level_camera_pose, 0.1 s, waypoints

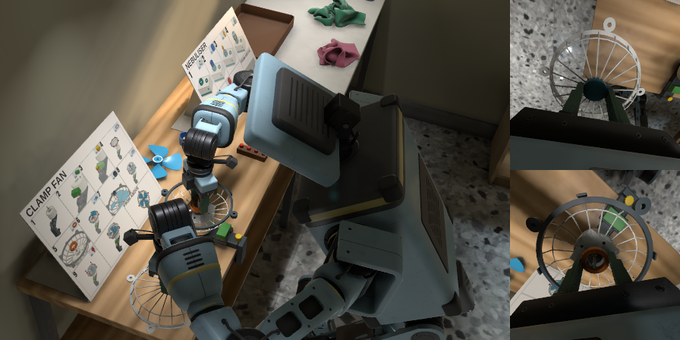R -57 1180 1125, 0 100 0, 50 0 -87, 46. L -100 1107 808, 0 100 0, 34 0 94, 39. Base. Camera 1303, 5 68 73, 100 -8 0
R486795531500600500550500413046 L475777452500600500534500594039 B500500500

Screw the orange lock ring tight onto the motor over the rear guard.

R486797531500600500549500413036 L475777452500600500535500594000 B500501500
